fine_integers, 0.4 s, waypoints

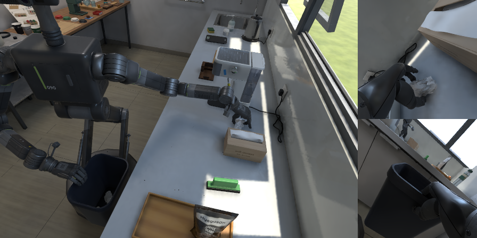R 266 59 682, 5 42 -91, 11 90 42, 0, tips 15 38 124, 20 54 125, 3 53 125, -13 54 120, -27 61 108. L -48 863 818, -17 14 -98, -28 -96 -9, 54, tips 14 -13 124, 23 -102 125, 6 -63 125, -10 -40 66, -21 -39 60. Base. Camera 764 475 1583, -73 3 -68, -2 100 7
26564,5925,68170,1857,30359,6750,29,1454,3823,12393,2020,5430,12512,275,5275,12471,-1307,5428,11991,-2708,6138,10845,-4797,86298,81781,-29843,4185,2915,5427,1447,-1336,12420,2327,-10224,12547,600,-6302,12528,-974,-4002,6627,-2097,-3902,5952,0,0,0

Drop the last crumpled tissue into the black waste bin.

26579,5980,68352,2029,30213,6971,0,1710,7120,10697,2039,4103,11909,465,4156,11846,-1287,5295,11944,-2694,6134,10843,-4807,86316,81714,-29769,4136,2907,4646,1452,-1811,12422,2333,-10419,12533,600,-5516,12538,-980,-4057,6540,-2117,-3945,5913,-43,-56,2
